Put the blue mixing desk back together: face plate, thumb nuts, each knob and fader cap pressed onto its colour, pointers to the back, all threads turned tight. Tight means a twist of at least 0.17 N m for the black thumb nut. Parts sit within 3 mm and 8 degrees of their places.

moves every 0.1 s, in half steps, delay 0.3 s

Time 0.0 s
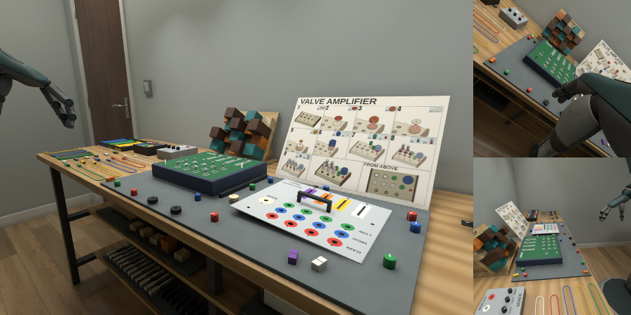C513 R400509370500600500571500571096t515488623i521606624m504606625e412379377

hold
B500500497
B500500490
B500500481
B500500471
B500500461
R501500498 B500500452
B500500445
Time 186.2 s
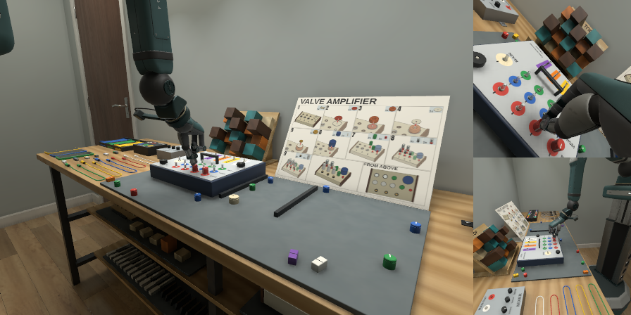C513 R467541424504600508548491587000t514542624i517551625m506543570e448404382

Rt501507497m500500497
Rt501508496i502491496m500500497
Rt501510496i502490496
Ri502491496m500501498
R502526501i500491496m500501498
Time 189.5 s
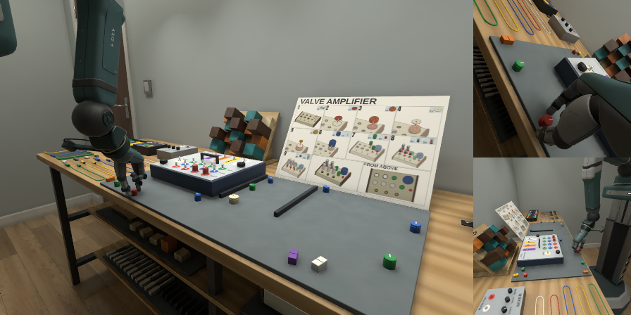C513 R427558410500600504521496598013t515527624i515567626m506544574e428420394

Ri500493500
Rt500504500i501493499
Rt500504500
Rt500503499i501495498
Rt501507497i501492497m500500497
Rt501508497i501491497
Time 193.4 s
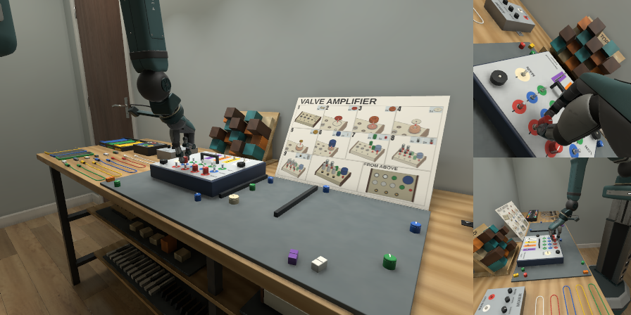C513 R459541432501600504540496591005t515532624i516558626m507545563e443404384

R500510500
Rt502509497i501493498
hold
hold
hold
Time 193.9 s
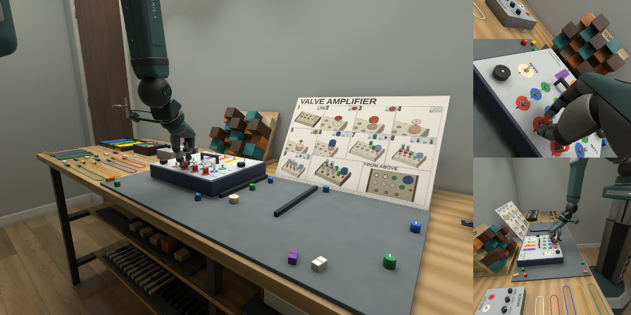C513 R459544432501600503540496591005t515532624i516558626m507545563e443407385

Rt501504499i501496499
Rt499500500i500499500
Rt500498500i500502500
Rt500496500i499504500
Rt500496500i499505500
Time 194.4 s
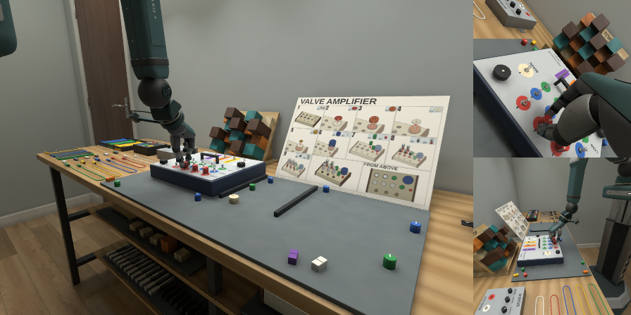C513 R459544431501600504540496591005t516532624i516559626m507545563e443407385

hold
Rt500499500i500503500m500500502
Rt500501500m500498507
Rt500501500m500499505
Rm500499507
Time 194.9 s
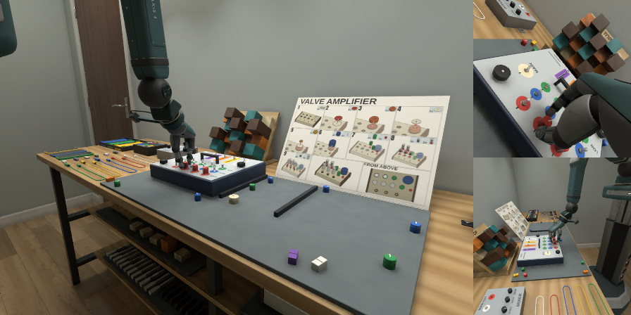C513 R459544432501600504540496591012t515528624i515564626m507545563e443407385

R499498502491500504500m500500505
R496496507475498511500m499500505
R492494509463498515500
R490494508458498517500m500500502
R494494503467498513500
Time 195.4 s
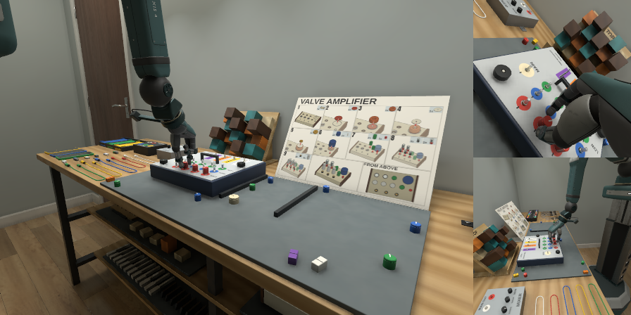C513 R459544432499600499540502592011t515529624i515566626m507543571e443406385

R498496496484500507500m500500501
R504498493
R509498496500502500500
R513500498500502500500i500500499
R513500498500502500500
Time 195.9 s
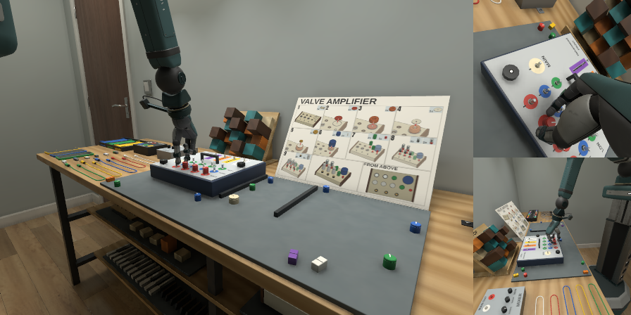C513 R457543431488596473537529588011t515529624i515566626m506543574e441404385

R512500495500504500500
R510500492
R508500491500502500500
R507500492
R504500493
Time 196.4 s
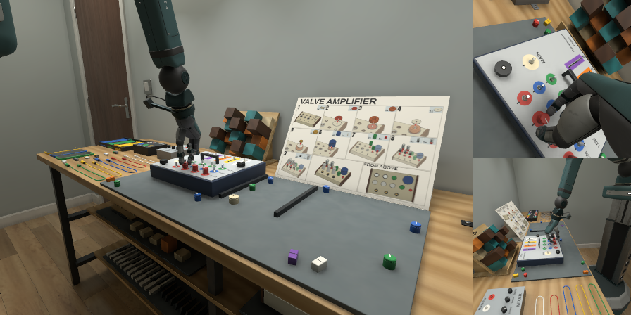C513 R460543430488596473540529587011t515529624i515565625m506544574e443404384

hold
hold
hold
R503500502500502500500
R507500504
R503500506500500500500
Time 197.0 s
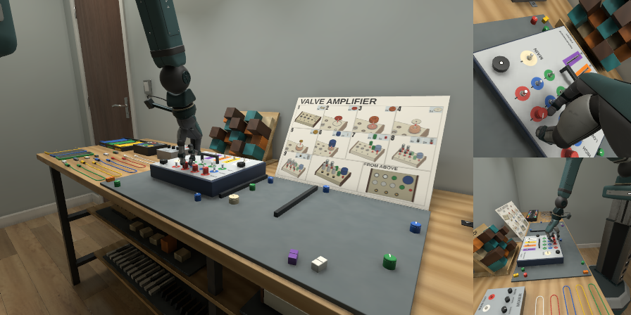C513 R461543429488596473540529587011t515529624i515565625m506544574e444404383

R496500511500498500500
R490500513
R489500510500498500500
R493500500500498500500
R494500494
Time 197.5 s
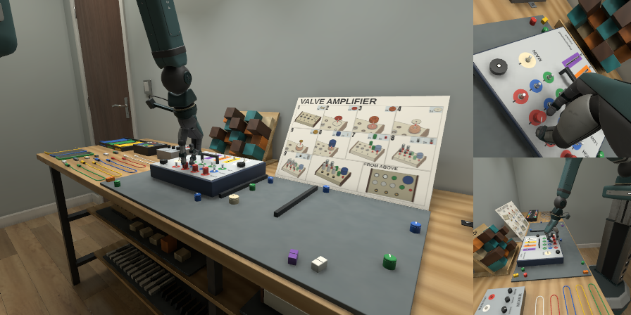C513 R461543431488596473540529587011t515529624i515565625m506544574e444404384

R500500493
R504500493
R506500494500502500500
R505498496
hold
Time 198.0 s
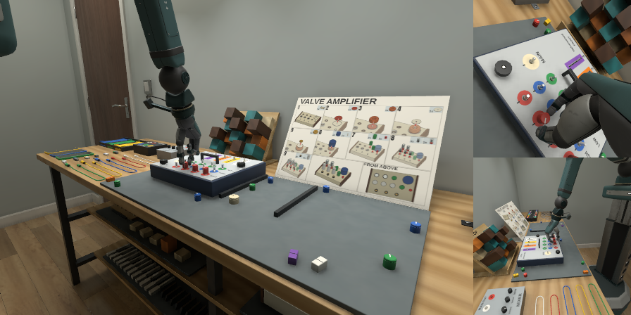C513 R460543430488596473539529587011t515529624i515565625m506544574e443404384

hold
hold
R501500498
hold
R501500498
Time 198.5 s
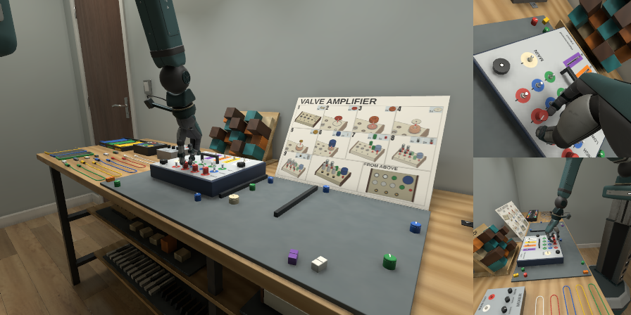C513 R460543430488596473540529587011t515529624i515565625m506544574e444404384

hold
hold
hold
R503500502
R507500504500502500500
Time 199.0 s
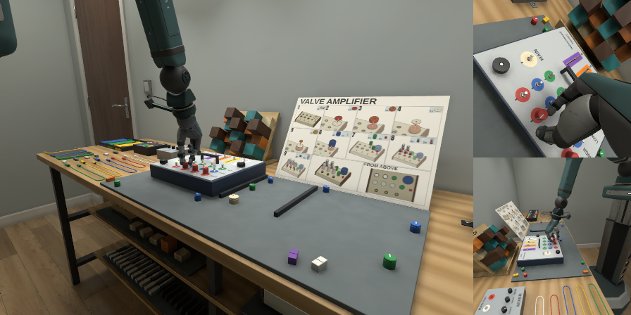C513 R461543429488596473540529587011t515529624i515565625m506544574e444404384

R507492504495502501500
R505482503491500504500
R502478501494500503500
R500482500
hold
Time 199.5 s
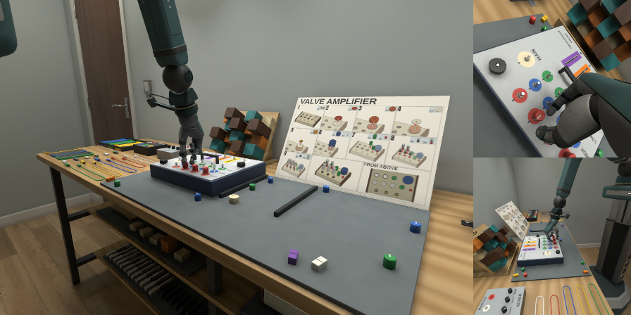C513 R462542430486595471540532586011t515529624i515565625m506544574e444404383

hold
R500500500
hold
Rt500505500i500497500
R497500501506500497500
R496500500513498494500i500497500
R492500498522498490500t500504500i500496500
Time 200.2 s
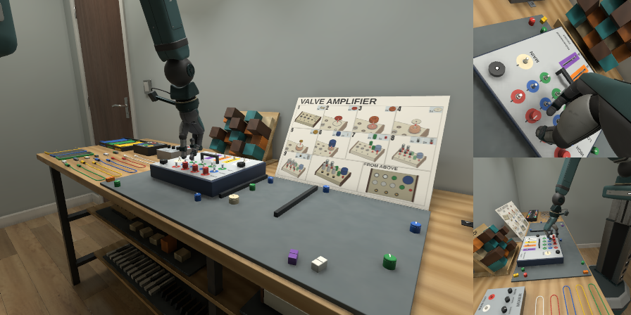C513 R462539430485594469540534585011t515529624i515565625m506544574e444402382

R491502499529498487500t499504500
R489504498534498485500i500496500
R489504498534498485500t499504500i500496500
R489502498530498488500t500504500i500496500
R491502499524498491500t500504500i500496500
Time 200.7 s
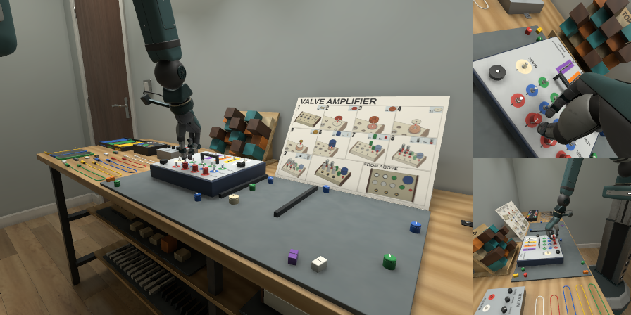C513 R461539431494599487541514590001t515536624i516560625m506544574e443400382

R496504500513500494500t500504500i500496500
R498508499t500504500i500496500
R500512500i500495500
R500512500500500500500t501504499i501497499
R500516500t501508497i501492497m500500498
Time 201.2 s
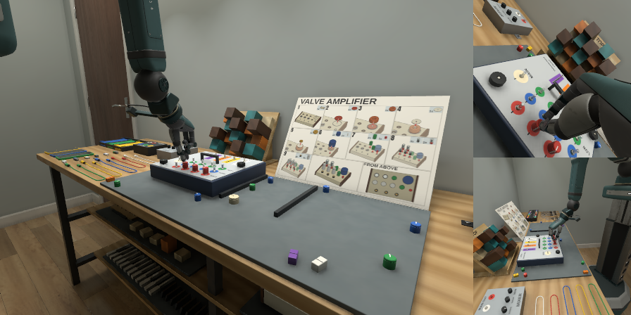C513 R459540431503600508540492591000t515540624i516555625m506544574e442403384

R499522502t501509497i501492497m500500497
R501524503t501510496i501492496m500500497
R501526503t502511496i501492496m500500497
Rt502513496i502491496m500500497
Rt502514495i502490495m500500497
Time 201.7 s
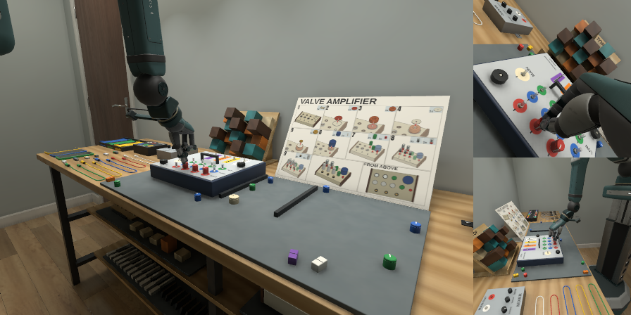C513 R459541431503600508540491591000t514541624i517551625m506544573e443405385

Rt502510497i501495497m500500497
Ri501495497m500500497
R500524500t502508498i501496498
R500508500t501503499i500500499m500500501
R500488504t501494500i498511501m500500505
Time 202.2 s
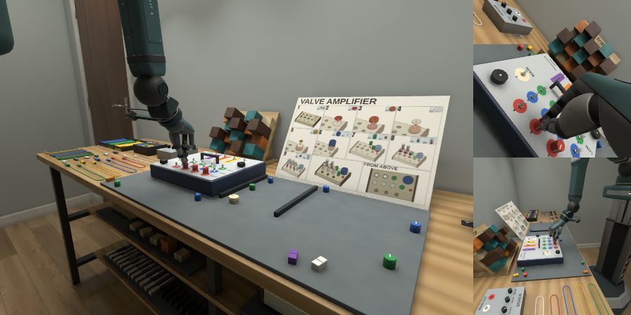C513 R459542431503600508540491591000t514541624i517551625m506544568e443405385

R495474520500498500500t501487500i498515500m500500506
R490468541500494500500t501488500i498517501m500500506
R484480572498490499500i499510499m500500504
R481494600497488501500
R476506611499488502500i500501499
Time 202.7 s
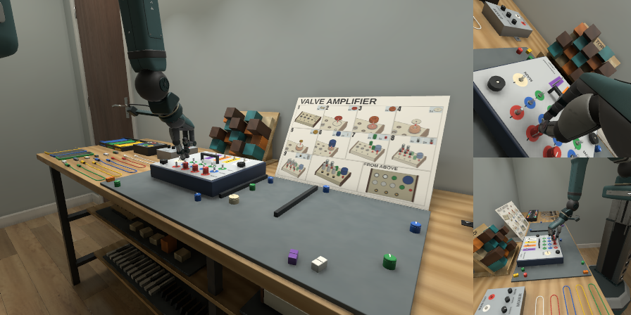C513 R458537436503600508538492592006t515531624i515562626m506544572e441402384

R475510610499490502500
R475512610499490502500
R475514613499490502500
R475514613500490500500
R474516612500490500500
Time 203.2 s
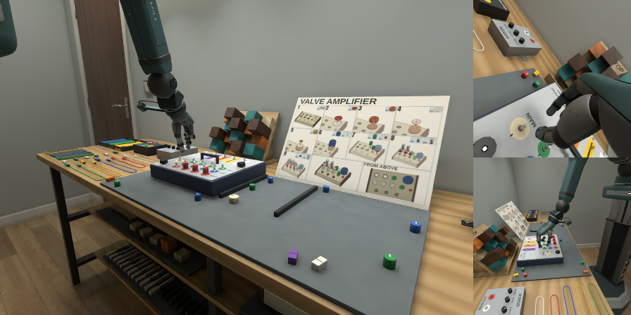C513 R453538461502600506530494595012t515528625i515566625m506544574e435408389

R475522606500492500500
R479528595500494500500
R485532565500496500500
R491530534
R497518512
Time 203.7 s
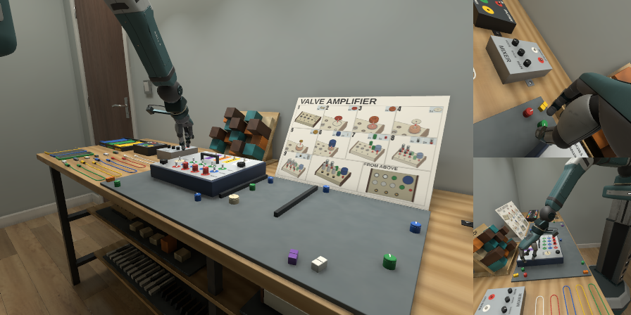C513 R446544493501600503521497598012t515527625i515566625m506544574e429435396

hold
hold
R500502500
hold
R500504500
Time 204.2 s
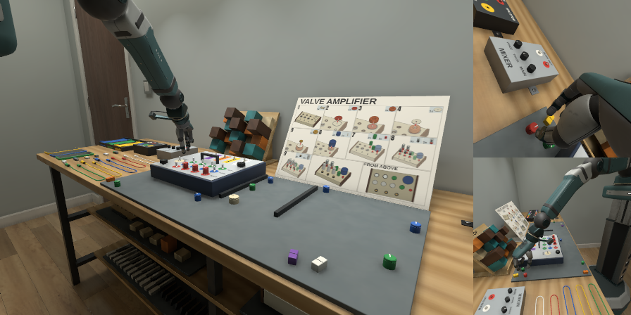C513 R445548497501600504520496598012t515527625i515566625m506544574e428444397

R500522500
R500542500500500500500
R500548500
R500540500
R500522500
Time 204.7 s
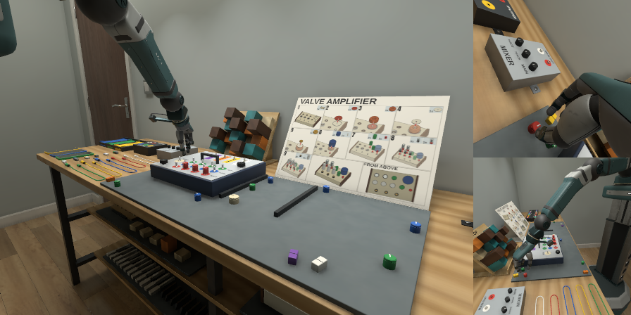C513 R445552497501600504520496598012t515527625i515566625m506544574e428449396

hold
hold
hold
Rt500506500i500496500
hold
Ri500496500
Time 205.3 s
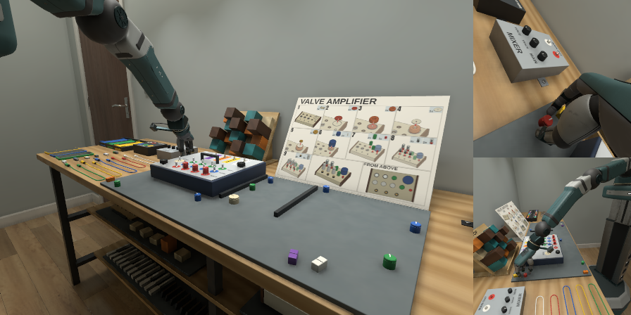C513 R445558497501600504520496598012t515527625i515566625m506544574e428456395

Rt499505500i500495500
Rt500505500
Rt500503499i500498499
Rt501506498i501494498m500500498
Rt501507497i501493497m500500497
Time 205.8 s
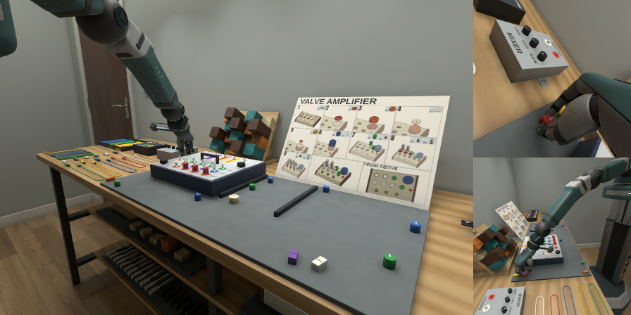C513 R445558497501600504520496598005t515533625i515562626m506544574e428456395

Rt501509498i501492498
Rm500500497
Rt500508498m500500497
Rm500500497
hold
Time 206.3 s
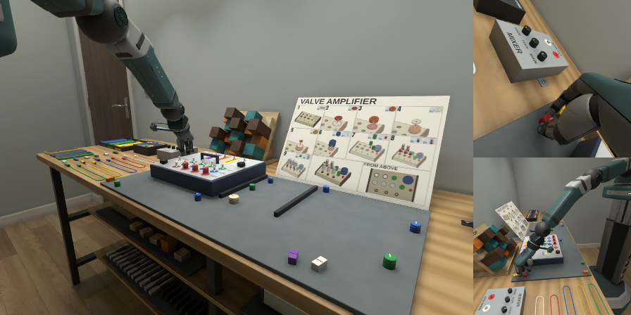C513 R445558497501600504520496598003t516535625i515561625m506544571e428456395

Rm500500497
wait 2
Rm500500497
hold
R501490498
R500472496m500501498
R503458476
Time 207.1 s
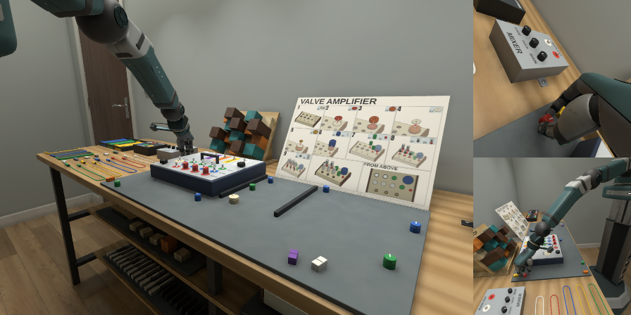C513 R445558497501600504520496598003t515535625i515561625m506544566e428456395

R506452446500502500500
R507454416500504500500
R510460397499506502500
R510466388497506501500
R511468386497506501500
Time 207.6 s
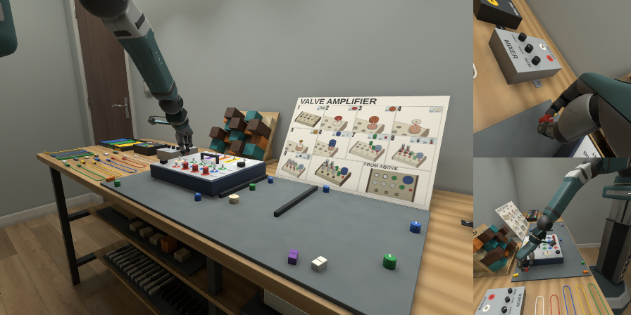C513 R446549489501600505521495598003t515535625i515561625m506545563e430432396

R511470386497508501500
R511472386497508501500
R512478389498508499500
R512488396498508499500
R508502419497506501500
